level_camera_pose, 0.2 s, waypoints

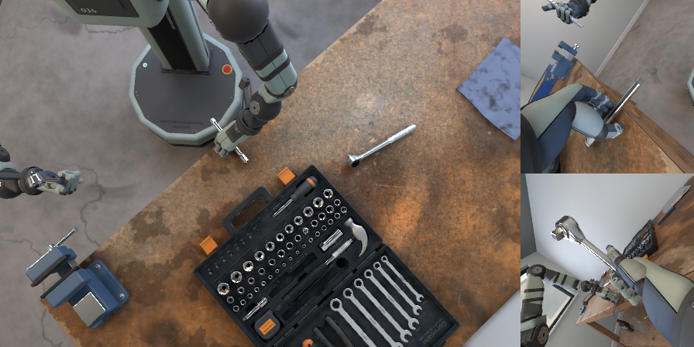R -407 812 112, 70 -32 64, 69 5 -72, 0, tips 54 81 66, 19 36 48, 4 36 44, -10 35 41. L -81 971 197, -2 100 1, 83 1 55, 33, tips 13 -16 104, 18 -61 106, 3 -62 105, -10 -62 102. Camera 984, 0 99 11, 100 0 0
R398703278570468564569505428000t500500500i500500500m500500500r500500500 L480743299498600501583501555033t500500500i500500500m500500500r500500500

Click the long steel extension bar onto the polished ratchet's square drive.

Rt500500501i500502498m500502500r500502499 L480741299498600501583501555032i499500500r500501500
